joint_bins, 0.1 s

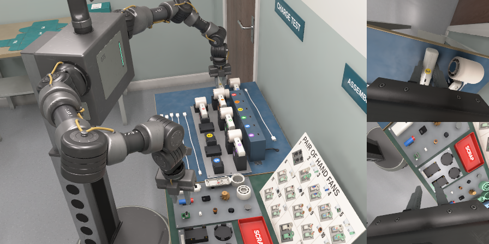R joints 102 56 -115 121 -66 -2 -116, 443 -337 203, 6 12 -99, 100 -1 6, 32. L joints 73 69 -118 67 -45 14 25, 398 652 16, 2 -6 -100, 93 37 0, 26. Torso joints 817. Base. Camera 717 -1147 1105, -24 78 -58, 97 24 -8

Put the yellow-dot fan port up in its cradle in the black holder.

128 128 128 128 128 128 128 73 138 134 129 137 117 124 120 27 128 128 128 128
